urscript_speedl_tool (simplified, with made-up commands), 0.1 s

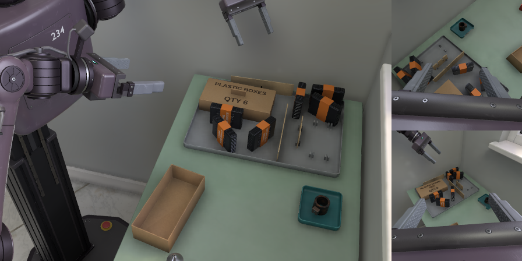R -112 574 715, 73 42 54, 64 -13 -76, 110. L 161 719 1067, 38 70 -60, -89 12 -43, 83. Base. Camera 1052, 0 72 70, 100 0 0

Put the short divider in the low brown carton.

right: speedl(in_tool([0.001, -0.004, -0.001, 0.00, 0.00, 0.00]), a=5)
right: rq_move(0)
left: speedl(in_tool([-0.058, -0.093, 0.202, -0.44, -0.30, 0.49]), a=5)
left: rq_move(155)
set_base([0.000, 0.000, 0.00])
